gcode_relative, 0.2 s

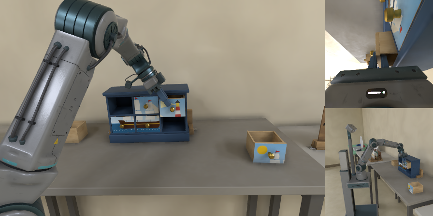R 625 -105 191, 19 -50 -84, 95 30 4, 9. Base. Camera -103 -377 416, 88 36 -30, 36 -93 -5

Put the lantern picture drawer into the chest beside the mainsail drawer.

G91 G1 X-0.8 Y0.0 Z0.4 A0.0 B0.0 C0.0 S0.4
